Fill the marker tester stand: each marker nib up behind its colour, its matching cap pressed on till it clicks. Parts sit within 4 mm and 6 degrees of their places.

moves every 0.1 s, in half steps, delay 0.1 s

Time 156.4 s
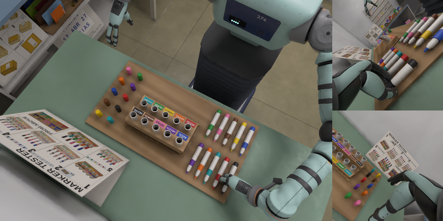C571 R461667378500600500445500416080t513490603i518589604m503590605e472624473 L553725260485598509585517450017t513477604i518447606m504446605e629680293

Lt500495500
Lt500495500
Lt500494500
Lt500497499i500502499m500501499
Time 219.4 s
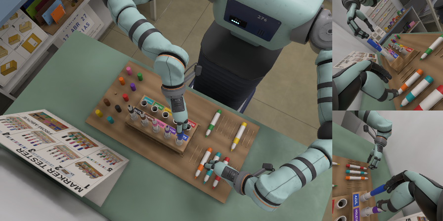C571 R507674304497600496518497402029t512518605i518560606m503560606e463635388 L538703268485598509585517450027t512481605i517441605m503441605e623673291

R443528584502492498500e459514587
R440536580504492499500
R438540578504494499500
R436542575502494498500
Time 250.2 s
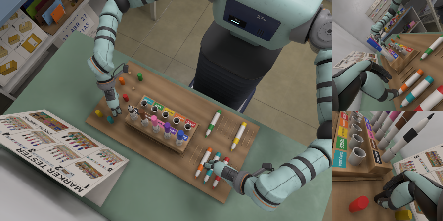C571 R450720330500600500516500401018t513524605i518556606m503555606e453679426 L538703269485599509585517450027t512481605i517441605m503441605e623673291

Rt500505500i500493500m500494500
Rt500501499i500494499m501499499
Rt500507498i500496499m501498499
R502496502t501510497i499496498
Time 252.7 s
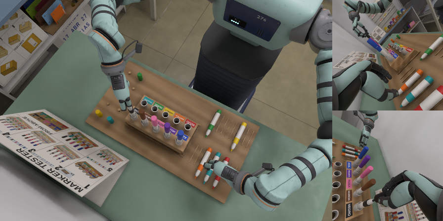C571 R468670318500600500515500401013t513526605i518551605m503552606e452653408 L538703268485599509585517450027t512481605i517441605m503441605e623673291

R503510507495500507500
R503514507495500505500
R501518504
R502524502
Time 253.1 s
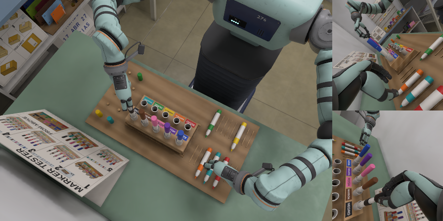C571 R468673318496600497515497401013t513526605i518551605m503552606e452655410 L538703269485599509585517450027t512481605i517441605m503441605e623673291

R502530500
R502528500
R502520502
R502510502
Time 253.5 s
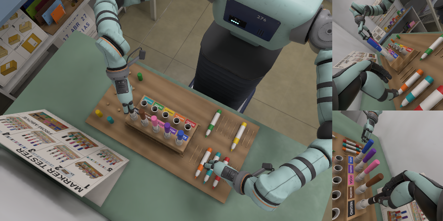C571 R468680318497600497515498401013t513526605i518551605m503552606e452658411 L538703268485599509585517450027t512481605i517441605m503441605e623673291

hold
hold
hold
R502498502t500503499i500498500m500499500
Rt501500500i500499500m500499500
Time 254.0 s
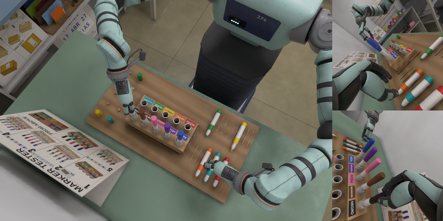C571 R468681318496600497515498401013t513526605i518551605m503552606e452659411 L538703268485599509585517450027t512481605i517441605m503441605e623673291

R502498502t500499500i500501500m500501500
R502496502t500498500i500502500m500502500
R500482502502500498500t500498500i500503500m500503500
R500468502503500496500t500497500i500503500m500503500
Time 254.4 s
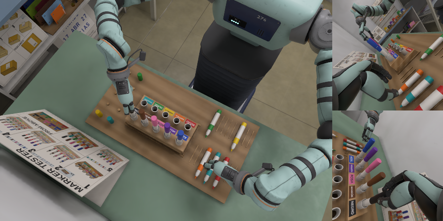C571 R468681318497600497515498401016t513524605i518553606m503554606e452659411 L538703268485599509585517450027t512481605i517441605m503441605e623673291

R502460500503502496500t500494500i500506500m500505500
R502462502505502497500t500496500
R502476502t500498499m501503499
hold
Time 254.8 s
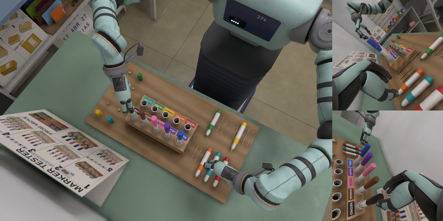C571 R468673318499600500515500401026t513519605i518559606m503559606e452655409 L538703268485599509585517450027t512481605i517441605m503441605e623673291

hold
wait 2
R502496502
R509496497t500505500i500494499m500496500
R522496489
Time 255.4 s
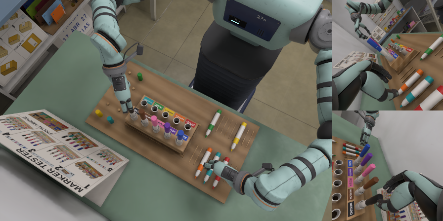C571 R468673318499600500515500401027t513520604i518559606m504559605e452654409 L538703268485599509585517450027t512481605i517441605m503441605e623673291

R542496478i500494500m500496500
R560496466t499504500i500496500m500496500
R569498460i500496500m500496500
R571498460t500503500i500495500m500496500e523508441
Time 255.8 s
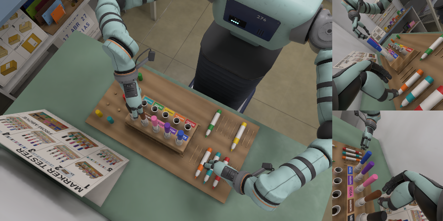C571 R478673312499600500515501401015t513525604i518552605m504554605e454654402 L538703268485599509585517450027t512481605i517441605m503441605e623673291

R573496460t500504500i500496500m500496500
R573496460498500498500t500504500i500495500m500496500
R571494460t500504500i500495500m500496500
R570498462t500504500i500495500m500495500
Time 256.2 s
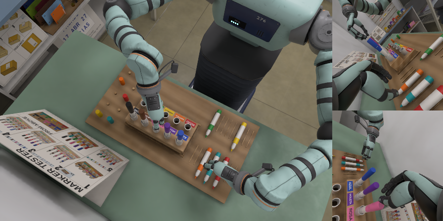C571 R494673303500600500515500401006t513529604i518547605m504549605e460654390 L538703268485599509585517450027t512481605i517441605m503441605e623673290

R566498463t500504500i500495500m500495500
R560500466t500504500m500495500
R546510477t500504500m500496500
R524518489t500502499i499497499m500499500
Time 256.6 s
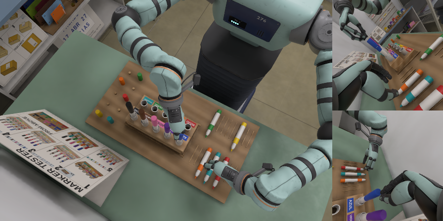C571 R508674294500600500515500401000t513533605i518543606m504544605e467652379 L538703268485598509585517450027t512481605i517441605m503441605e623673290

R506522499t501507498i499495498m500498499
R500518502t500505498i499496498m500499499
R497520504t501508498i499495498m500498499
Rt501507498
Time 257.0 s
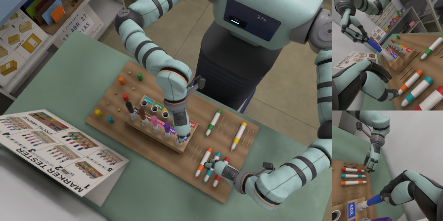C571 R510676294500600499515499401000t512535604i518542605m504542605e469654377 L538703269485598508585517450027t512481605i517441605m503441605e623673290

hold
hold
R496518499
hold
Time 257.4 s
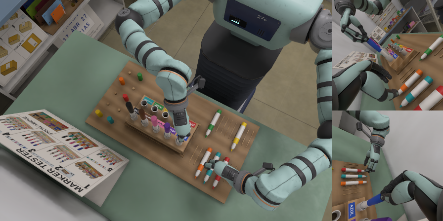C571 R510676293500600499515499401000t512536604i517542605m504542604e469654377 L538703269485598509585517450027t512481605i517441605m503441605e623673290

R496512501
R496500501
R487490506
R471480518
R461478531
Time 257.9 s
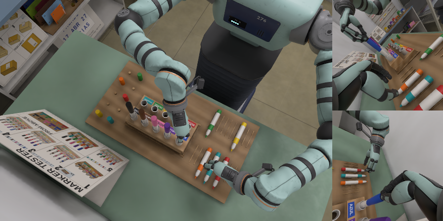C571 R509676293500600500515500401000t512536604i517542605m504542604e469654377 L538704268485598509585517451027t512481605i517441605m503441605e623673290

R456490536
R462506527
R480518513
R493522503
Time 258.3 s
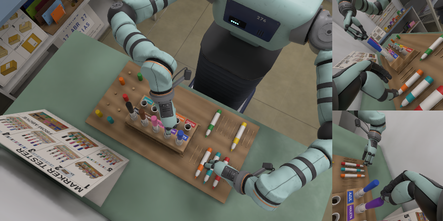C571 R500674299500600499515499401000t512536604i517542605m504542604e463654384 L538703269485599509585517450027t512481605i517441605m503441605e623673290

R500518500
R500520502
hold
hold
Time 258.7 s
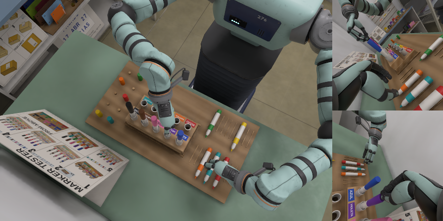C571 R500676300500600499515499401000t512536604i517543606m504542604e463655385 L538703269485598509585517450027t512481605i517441605m503441605e623673290

hold
hold
R498506500
R493494503
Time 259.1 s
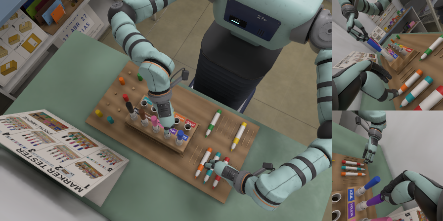C571 R500676299500600499515499401000t512536604i517543606m504542604e463655385 L538703269485598509585517450027t512481605i517441605m503441605e623673290

R480484511
R466476523
R459484532
R459498532
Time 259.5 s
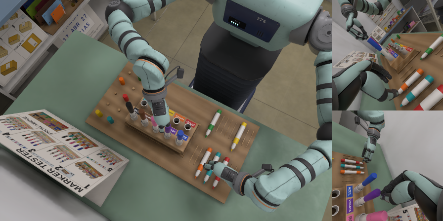C571 R495674301500600500514500401000t512536604i517542606m504542604e461654388 L538703268485598509585517451027t512481605i517441605m503441605e623673290

R473514520
R489522506
R498522500
R502518500
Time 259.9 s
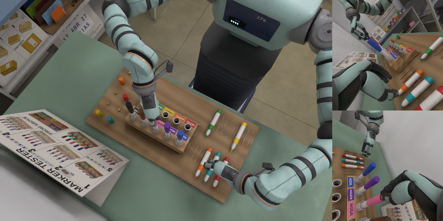C571 R489676305500600499515499401000t512536604i517542606m504542604e458656393 L538703269485599509585517450027t512481605i517441605m503441605e623673290

R500518502
hold
hold
hold
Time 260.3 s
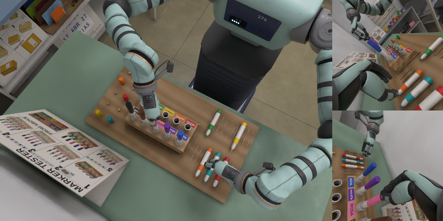C571 R489676306500600499515499401000t512536604i517543606m504542604e458656393 L538703269485598509585517450027t512481605i517441605m503441605e623673290

R498506500
R496494501
R482484511
R466476523
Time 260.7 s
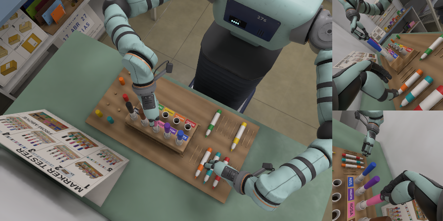C571 R488676305500600500515500401000t512536604i517543606m504542604e458655393 L538703268485598509585517450027t512481605i517441605m503441605e623673290

R459484532
R459498530
R473514518
R489524506
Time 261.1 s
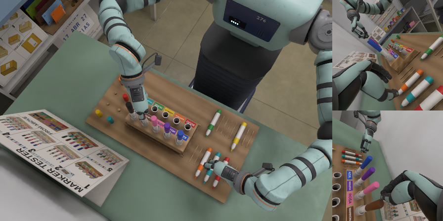C571 R480674311500600500515500401000t512536604i517543606m504542604e455655400 L538703269485599509585517450027t512481605i517441605m503441605e623673290

R498522502
R502518502
R500518502
hold
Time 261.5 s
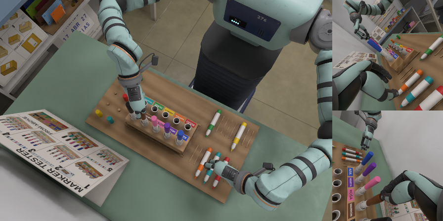C571 R479676311500600499515499401000t512536604i517543606m504542604e454656401 L538703269485598509585517450027t512481605i517441605m503441605e623673290

hold
hold
R498506500
R495494503
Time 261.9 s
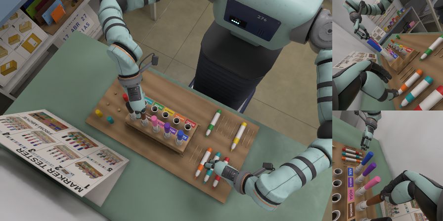C571 R479676311500600499514499401000t512536604i517543606m504542604e454656401 L538703269485598509585517450027t512481605i517441605m503441605e623673290

R480484511
R466476523
R461484531e492504523
R459500530
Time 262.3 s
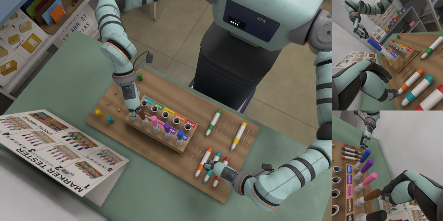C571 R474674313500600500514500401000t512536604i517543606m504542604e453655404 L538703268485599509585517451027t512481605i517441605m503441605e623673290

R473514518
R489522506
R498520502
R502520502
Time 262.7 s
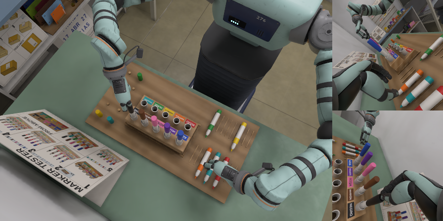C571 R468676317500600499515499401000t512536604i517543606m504542604e452657408 L538703269485599509585517450027t512481605i517441605m503441605e623673290

hold
hold
hold
hold
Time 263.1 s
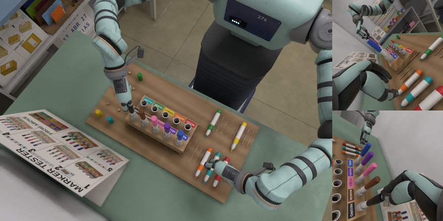C571 R468676317500600499515499401000t512536604i517543606m504542604e452658408 L538703269485598509585517450027t512481605i517441605m503441605e623673290

R498510502t501505498m500499500 L498510500
R497498504t501499500i500500499m500504501 L498524500
R492480513502498500500t501489501i501512502m500511501 L500544500
R486462528t501483500i500517500m500514500 L502554502
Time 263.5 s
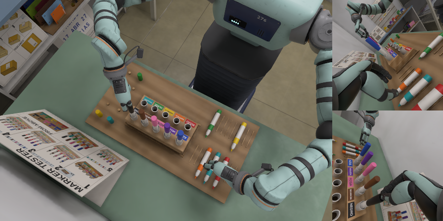C571 R468676317500600500515500401000t512536604i517542605m504543605e452657408 L538706268485599509585517451027t512481605i517441605m503441605e623675291

R476462555500498500500i500516500m500515500 L503544507
R464478578500496500500t500490500 L503528509
R452502588500496500500 L501514506
R446522589500496500500
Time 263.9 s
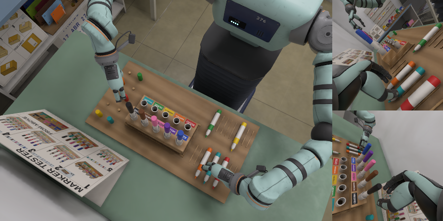C571 R462670328500600500517500401026t513520604i518559606m504559605e450653419 L538716269485598509585517450027t512481605i517441605m503441605e623680292

R445534585500496500500
R443540581502496500500
R444544575502496498500
R450546563500496498500
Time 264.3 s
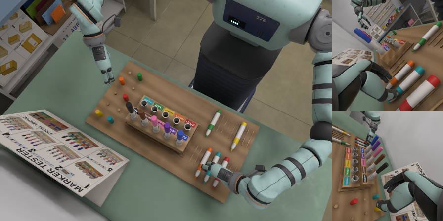C571 R449677346500600499520500402030t513518605i518561606m504561605e450653439 L538717269485599509585517450027t512481605i517441605m503441605e622681293

R463536545
R475524529502498500500
R490512513
R499502504
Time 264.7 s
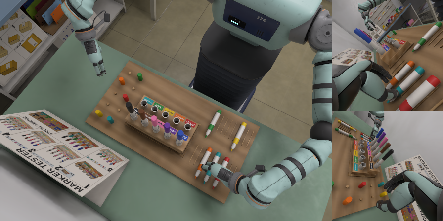C571 R440686357501600499522499402030t513518605i518561606m504561605e452654449 L538717269485599509585517450027t512481605i517441605m503441605e622681293

hold
hold
L502508502
L502518502
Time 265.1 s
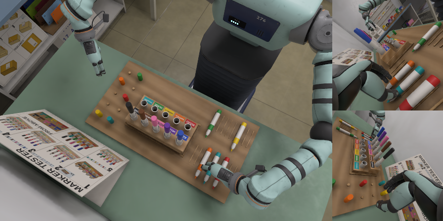C571 R440686357501600500522500402030t513518605i518561606m504561605e452654449 L538717269485599509585517450027t512481605i517441605m503441605e622681293

L504526501
L504530501
L502526502
L502516502
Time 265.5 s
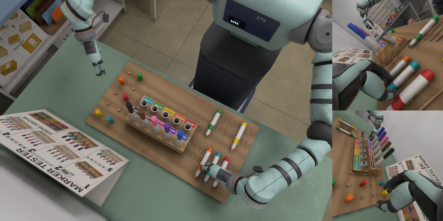C571 R440686357501600500522500402030t513518605i518561606m504561605e452654449 L538724269485598509585517450026t512480605i517441605m503441605e622684294

L504508501
hold
hold
Lt500505500
Lt500499500i500503500m500503500
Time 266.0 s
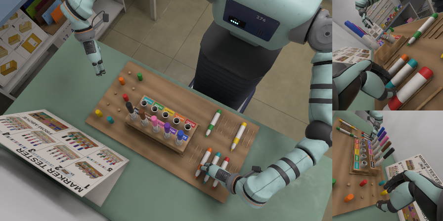C571 R440686357501600500522500402030t513518605i518561606m504561605e452654449 L538725269485599509585517450023t513477604i517441605m503441605e621685294

Lt500496501i500505500m500505500
Lt500497501i500505500m500505500
Lt500497500i500505500m500506500
Lt500495500i500501500m500501500
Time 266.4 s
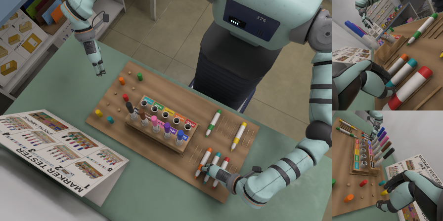C571 R440686357501600500522500402030t513518605i518561606m504561605e452654449 L538725269485599508585517450016t513474605i517445606m503445606e621685294

hold
Lt500497499i500504499m500503499
Lt500494498i500507498m500505498
L502498502m500506498
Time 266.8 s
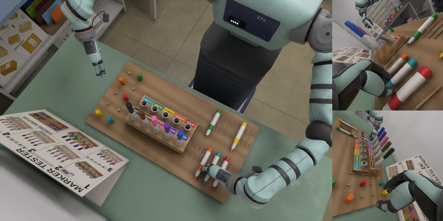C571 R440686357501600500522500402030t513518605i518561606m504561605e452654449 L538725269485599509585517450015t513473605i517446606m503445606e621685294

L501490504500498502500t501494498m500505498
L503480509495498503500t501493498
L505462523487494506500m500503499
L503448537480492509500
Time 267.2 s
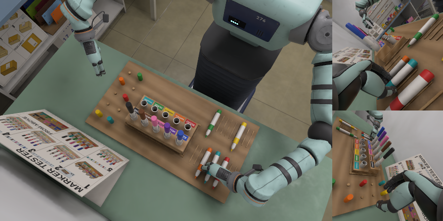C571 R440686357501600500522500402030t513518605i518561606m504561605e452654449 L538723270484599505586517451014t513474605i518447605m503447605e623684294

R504496503500500502500 L496444552474490512500
L489446563470490514500
L480452568469490516500
L472456569467492515500
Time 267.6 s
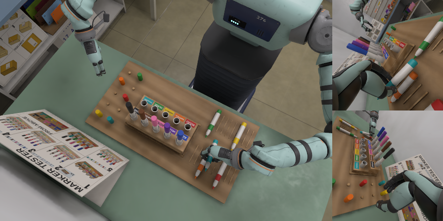C571 R440686357500600500522500402030t513518605i518561606m504561605e452654449 L535711281476595483588514455014t513474605i518447605m503447605e635682294

L467462570468492513500
L463464569468494513500
L459466569466494513500
L455468568466494513500
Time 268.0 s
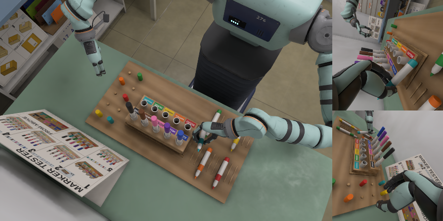C571 R440686357500600500522500402030t513518605i518561606m504561605e452654449 L527703295468585458589512457014t513474605i518447605m503447605e633683294

L453472568466496513500e431538518
L451474568464498513500
L449476567464498513500
L448480565466500513500
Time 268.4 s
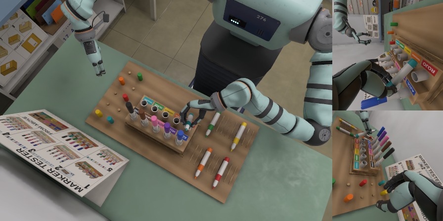C571 R440686357500600500522500402030t513518605i518561606m504561605e452654449 L516697309462567436590509456014t513474605i518447605m503447605e618689297

L446482563466502513500
L444484560466502513500
L441486558465502515500
L437488553463504515500
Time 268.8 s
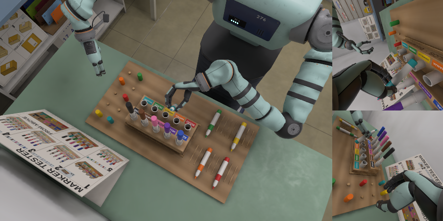C571 R440686357500600500522500402030t513518605i518561606m504561605e452654449 L502693322456545422589506454014t513474605i518447605m503447605e600695304

L434494547464506513500
L431498540466508513500t499492497i500504499m501502499e444480520
L433502530468510513500e451474515
L437506519472510514500e457478514
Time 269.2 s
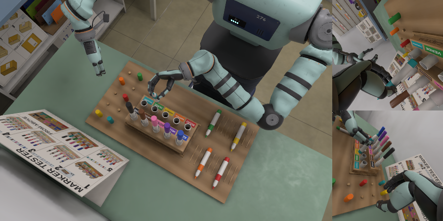C571 R440686357500600500522500402030t513518605i518561606m504561605e452654449 L487691332450518415586502449014t513473604i518447605m503447605e586694311

L450506507478508511500e470482512
L470504500487506506500e483486506
L486502498493504503500
hold
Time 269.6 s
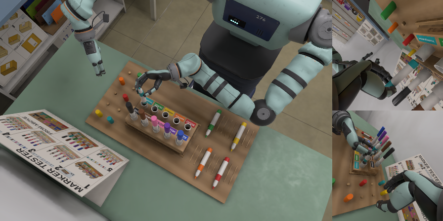C571 R440686357500600500522500402030t513518605i518561606m504561605e452654449 L477692334445502416584500445014t512473604i518447605m504446606e579690314

Lt501493498
hold
hold
L506500501501500504500
